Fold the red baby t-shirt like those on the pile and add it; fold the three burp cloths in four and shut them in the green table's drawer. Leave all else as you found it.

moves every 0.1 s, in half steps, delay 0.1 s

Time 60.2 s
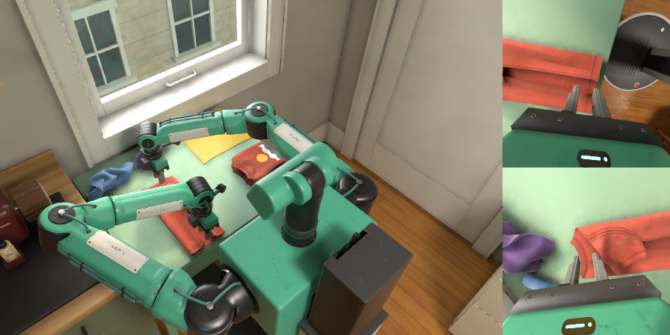C548 R419779489500600500565500424025e511713496 L466781430500600500565500424027e393699380

R500506500 L503508497
R498516499 L501516496
R495522496 L501518496
R495522496 L502518494
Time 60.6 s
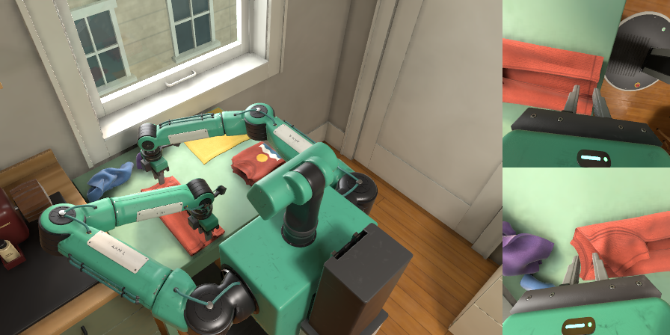C548 R418782489500600500565500424025e511714495 L466783430500600500565500424027e393700380

R497520497 L502518494
R497520497 L501516496
R497520497 L503518497
R497518497 L503516497
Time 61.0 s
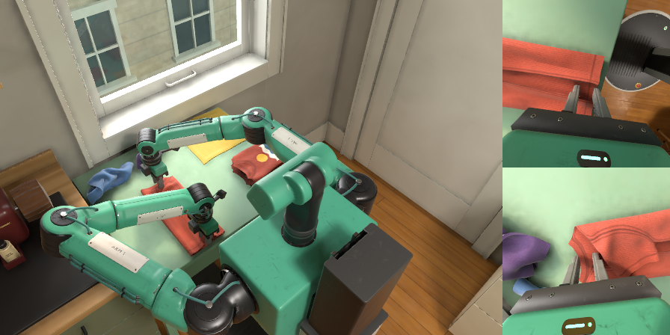C548 R417787488500600500565500424025e509718494 L466787429500600500565500424027e392703380

R498510499 L503510497
R501504498502500501497
R501506498502500501490
R502506501500500500500
